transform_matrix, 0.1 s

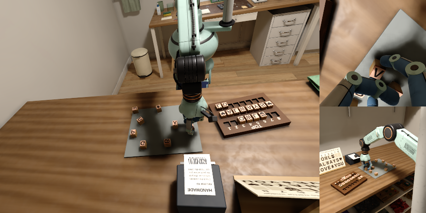R 629 142 853, 0 1 -100, 38 -92 -1, 38, tips 0 28 103, 20 11 147, -26 15 146. Camera 1024 230 1356, -64 -35 -68, -32 93 -17
matrix: 0.924 0.382 -0.002 0.629 0.382 -0.924 0.006 0.142 0.001 -0.006 -1.000 0.853; gripper: 0.038; thumb: 0.000 0.028 0.103; index: 0.020 0.011 0.147; middle: -0.026 0.015 0.146

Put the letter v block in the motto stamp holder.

matrix: 0.924 0.382 -0.001 0.629 0.382 -0.924 0.006 0.142 0.001 -0.006 -1.000 0.853; gripper: 0.033; thumb: 0.000 0.028 0.102; index: 0.017 0.010 0.147; middle: -0.017 0.010 0.146
